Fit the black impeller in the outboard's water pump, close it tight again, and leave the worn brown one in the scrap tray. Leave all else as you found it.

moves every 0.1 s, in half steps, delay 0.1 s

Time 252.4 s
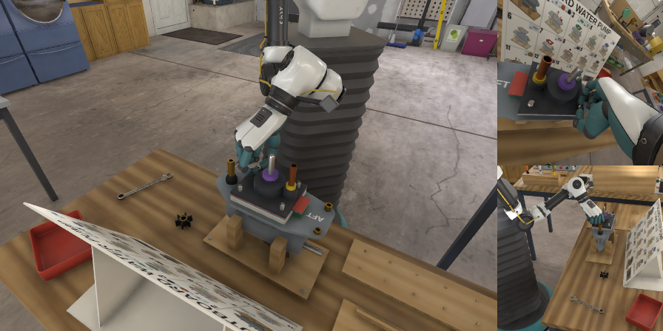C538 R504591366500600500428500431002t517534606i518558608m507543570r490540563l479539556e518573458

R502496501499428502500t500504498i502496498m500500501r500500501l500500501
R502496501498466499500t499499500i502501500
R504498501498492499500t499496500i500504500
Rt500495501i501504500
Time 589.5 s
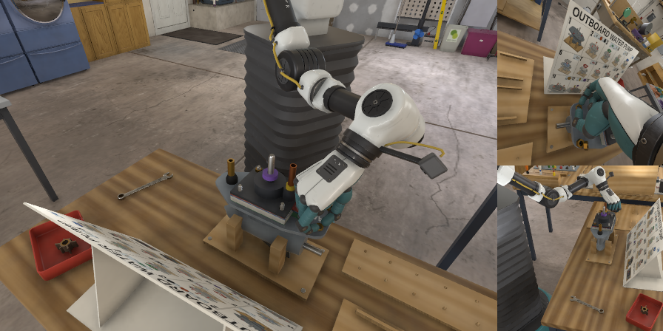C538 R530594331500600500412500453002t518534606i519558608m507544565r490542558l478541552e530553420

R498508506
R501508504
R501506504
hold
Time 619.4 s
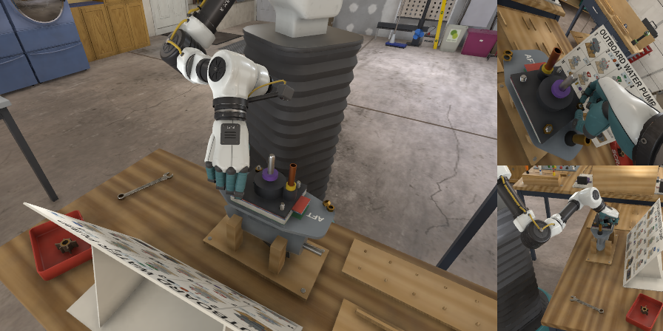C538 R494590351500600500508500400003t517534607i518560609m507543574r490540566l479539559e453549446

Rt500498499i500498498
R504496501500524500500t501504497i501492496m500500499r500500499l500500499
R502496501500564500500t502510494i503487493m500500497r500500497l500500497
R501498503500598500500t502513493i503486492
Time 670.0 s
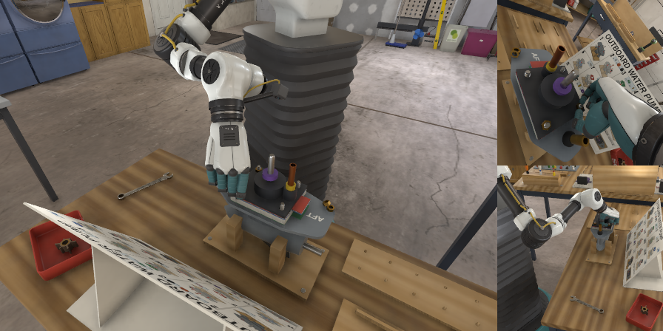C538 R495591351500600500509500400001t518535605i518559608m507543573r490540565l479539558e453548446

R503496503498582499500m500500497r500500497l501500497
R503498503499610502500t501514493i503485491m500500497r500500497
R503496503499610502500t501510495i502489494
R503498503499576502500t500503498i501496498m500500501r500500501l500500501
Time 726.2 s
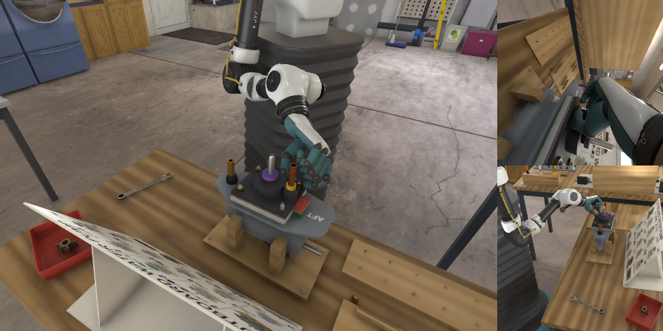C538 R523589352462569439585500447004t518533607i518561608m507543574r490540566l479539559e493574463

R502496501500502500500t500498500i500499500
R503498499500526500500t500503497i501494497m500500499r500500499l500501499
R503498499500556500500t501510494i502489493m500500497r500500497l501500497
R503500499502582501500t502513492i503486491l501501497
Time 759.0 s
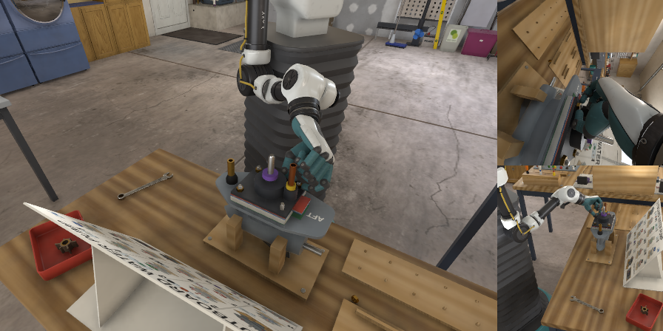C538 R523589352456569443579500439005t517533606i518561608m507543573r490540565l479539558e496575464

Ri500501499r500500501
R504498501500500500500t501500499i501498498
R502498501500528500500t501506496i501492496m500500498r500500498l500500498
R501500498500558500500t502509494i502489495m500500497r500500497l501500497
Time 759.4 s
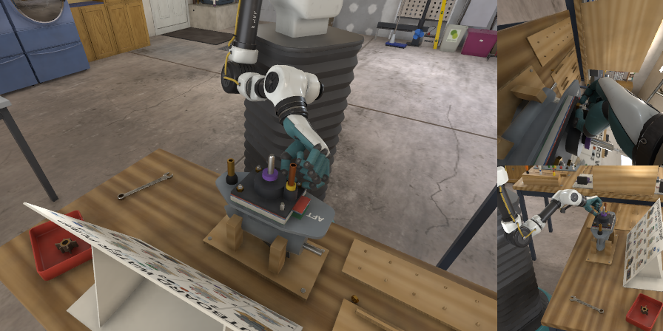C538 R523589352462569439584500447002t517534606i518559607m507544575r490540566l478539559e495575464

R503500499502584501500t501507496i502491496m500500497r500500497
R503500499502598501500t501507497i502489495m500500497r500500497l501501497
R503500499500606500500t501509496i502488493m500500497r500500497
R503500499499606502500t501511495i502487492m500500497r500500497l500500498
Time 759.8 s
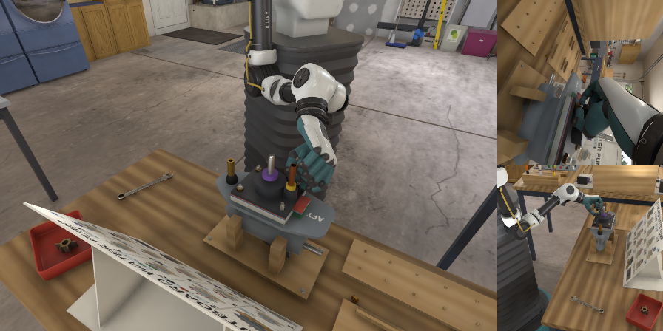C538 R522589353436570468545500411001t518535605i518558608m507544570r490540562l479540556e519574459

R503500499499588502500t501506497i502493496m500500499r500500499
R502500501499552502500t500500499i499500500m500500502r500500502l500500501
R501502503500500500500t500498500i496503500r500500502
R501500504500446500500t501497500i498505500
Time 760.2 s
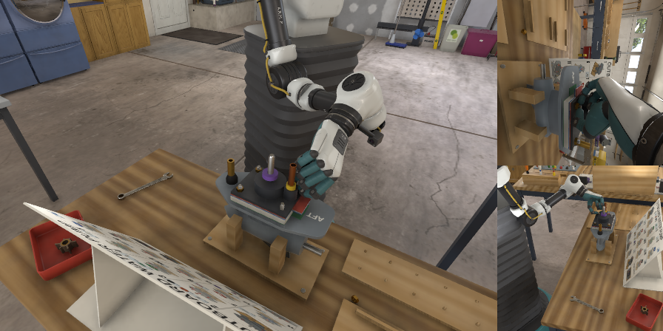C538 R522589354428570500499500400001t517534606i520558607m507544569r490540561l479540555e528570449

R499500504500412500500
R496498505499396502500t501498500
R496496505498398499500t501500500
R499496504498402499500
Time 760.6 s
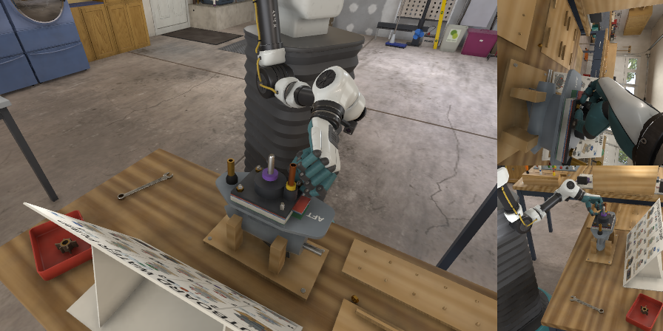C538 R523590353438570464550500414007t518531605i518563607m507544571r490540562l479540556e512575462

R501496503498414499500t500504501i500496501m500500503r500500504l500499504
R504496501500442500500t500504501
R504496501500472500500i500495500
R504498501500494500500t500501500i500500499
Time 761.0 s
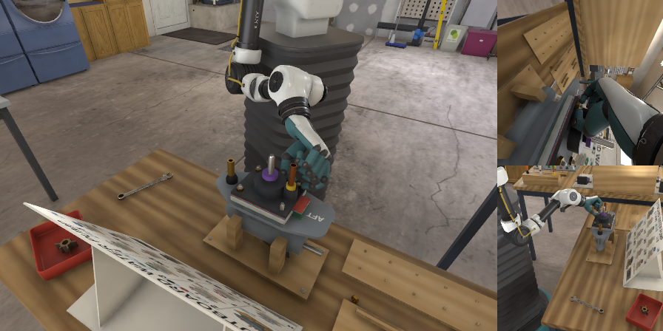C538 R523589352462569439585500447002t518534607i518560609m507543573r490540566l478539559e493574464

R502498501500512500500t500502498i501496498l501500500
R503500499500542500500t501507495i502492495m500500497r500500497l501500497
R503498499502568501500t500505497i501493497
R504500499502590501500t501504498i501493497m500500497r500500497
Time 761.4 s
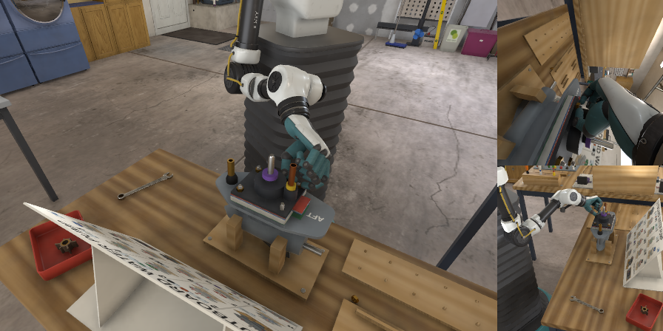C538 R523589352454569445576499435001t518536605i519559607m507544572r490540564l479539558e504575464

R504500499502600501500t501506497i501492496m500500497r500500497l501501497
R503500499500608500500t502508496i502491495m500500497
R503498499499604502500t501507497i501492496
R502498501499576502500t501503499i501497499m500500501r500500501l500500501
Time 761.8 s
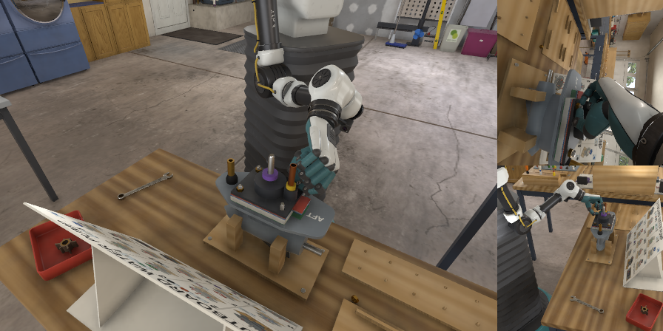C538 R522589353431570484522500403001t517535605i518558607m507544568r490540561l479540555e524572453

R502498501499534502500t500499500i500501500m500500502
R501498503500476500500t500497501i499504500
R501500504500430500500t500496500l500499501
R498498506500402500500
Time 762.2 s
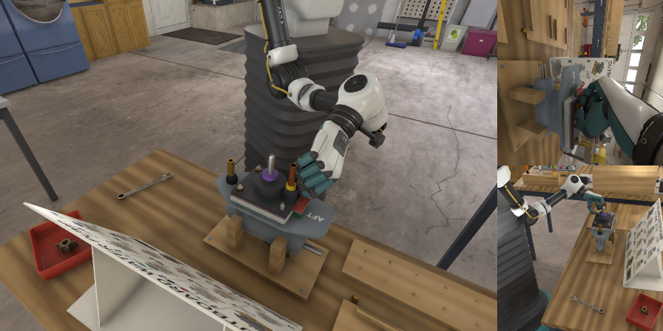C538 R523589353428570498504500400003t516533606i518559607m507544570r490540562l479540556e527571450

R498496506498398499500i500502500
R499496504498400499500t501501500
R499496502498404499500m500500501r500500501
R501496503498428499500t501500500i500501500m500500502r500500502l500500502
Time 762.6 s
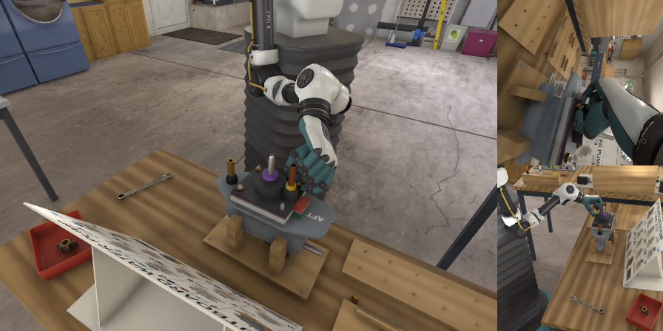C538 R523589352447570451568500427007t517531606i518563607m507544570r490540562l479539556e503575464

R501496503500460500500m500500503
Rr500500502
R504498501500498500500m499500502l500500501
R504498501t500500501r500500502
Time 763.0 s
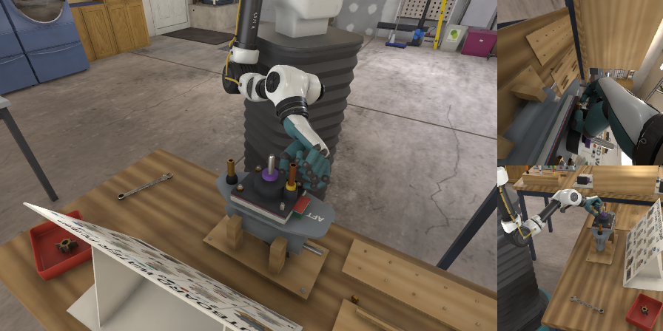C538 R523589352461570439584500446008t518531606i518564608m507544573r490540565l478539558e494574464

hold
Rt500505500i500495500m500500501l501500501
R500498500500496500500t500505500
R502498501500494500500i501495500
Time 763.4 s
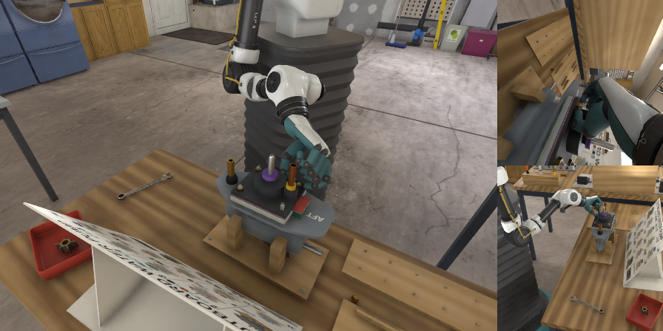C538 R523589352461569439584500446004t518533606i518561608m506543574r490540566l479539559e493574464

R502496501500496500500t500497500i501495500
R502498501500510500500t500501498i501496498r500501499
R501498498500538500500t501510494i502490493m500500497r500500497l500501498
R503500499502568501500t502518490i503484488l500500497
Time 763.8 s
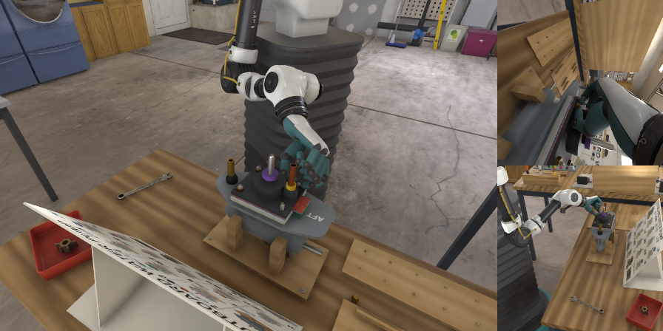C538 R523589352460569440583499445002t518534605i519558608m506543574r490540566l479539560e497575464

R504500501502588501500i503482488m500500497r500500497l501500497
R504500499499600502500t502518490i503481487m500500497r500500497l501500497
R504500499499606502500m500500497r500500497
R503500499499606502500t502515492i503483490l500500498
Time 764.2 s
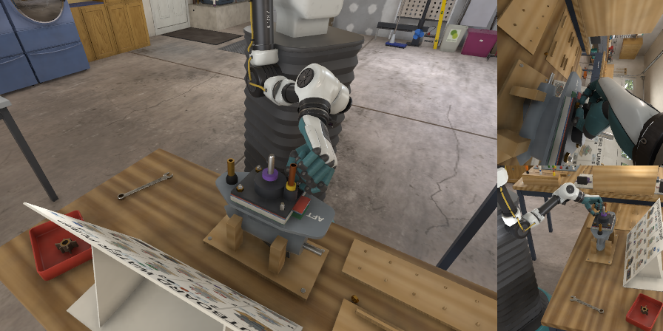C538 R522589353434570471540500408000t517536605i519559608m506543570r491540562l479539556e520574458

R503498499500578500500t501507496i501492496m500500501r500501500l500500501
Rt500499500i500501500m500500502r500500502
R501498503500482500500t501497501i500504500
R501500504500434500500t501496501i500505500
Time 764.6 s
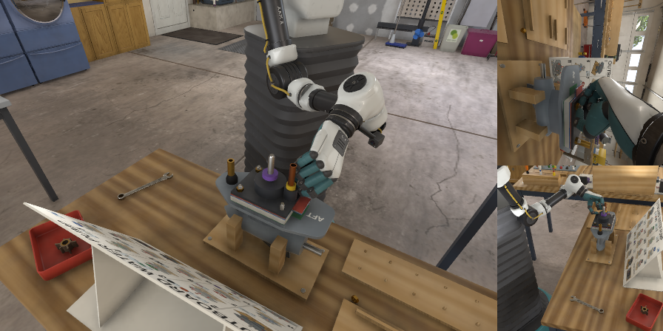C538 R522589354428570501499500400002t516534606i519558608m506543570r491540562l479539556e527570450

R500500506500404500500t501497500
R498498506498396499500
R499498504498398499500t500501499
R499498502498404499500i500501500
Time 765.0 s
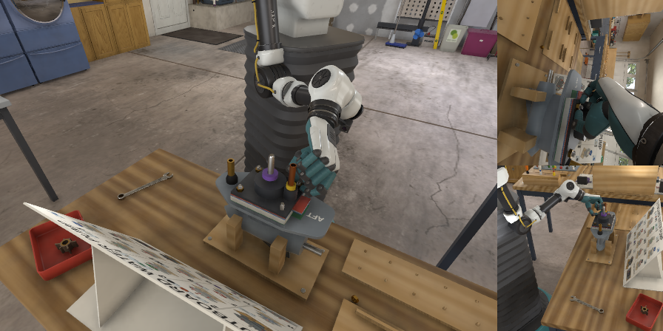C538 R523589353440570461555500416007t517531606i519562608m506543570r491540563l479539556e510575463

R501496503500422500500t500505500i500495500m500500504r499500504l500500503
R503496503500452500500t500504501
R506496502500480500500
R504498501500496500500i499501499l500500501
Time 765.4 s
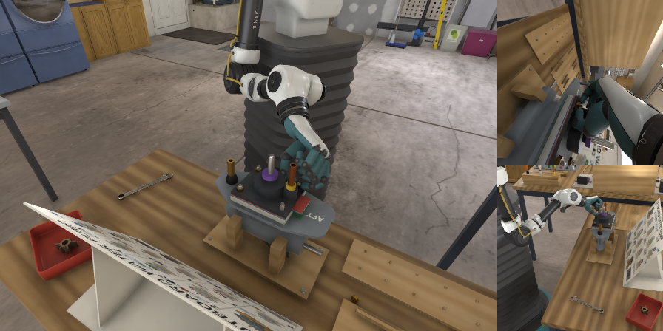C538 R523589352462569439585500447002t517535606i518560608m506543574r490540566l479539559e493574463

R502498501500518500500t501505496i501493496m500500499r500501499l500500499
R503500499500550500500t502511493i503487493m500500497r500500497l500500497
R503500499500578500500l501500497
R504500499500594500500t501511494i501486492m500500497r500500497l501501497
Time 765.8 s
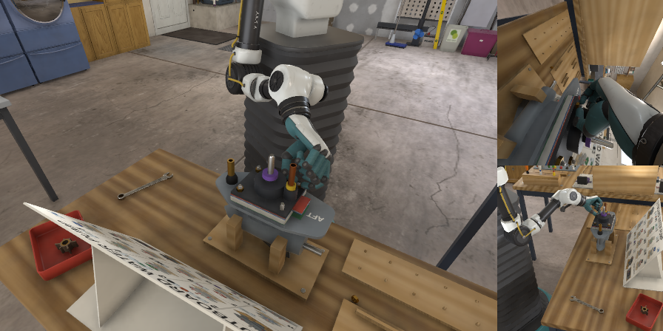C538 R523589352455569444578500438001t518536605i520559608m506543573r490540565l478539558e499575464

R504504501502602501500t502515491i499485491m500500497r500500497
R503506503502606501500t503518488i498484491m500500497r500500497l500501498
R501502503501598503500t504513493i498488493m500500499r500500499l500500499
R499498502499564502500t503503499i504496498m500500501r500500501l500500501
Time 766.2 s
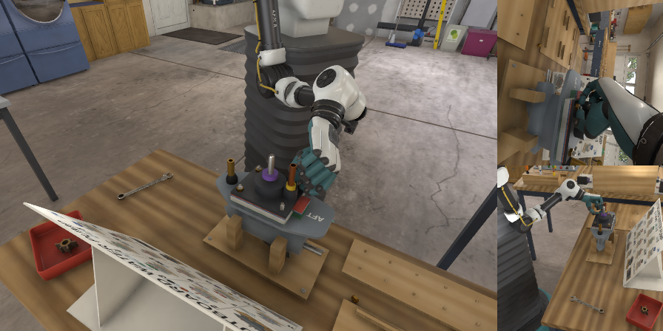C538 R523589353430570488517500402001t515535606i519558607m506543569r490540561l479540554e525571452

R501500503499518502500t501498500i503500499m500500502r500500502
R502504507502460501500t501496501i502504500
R502504507502420501500t501496501
R499502508500398500500t501497500
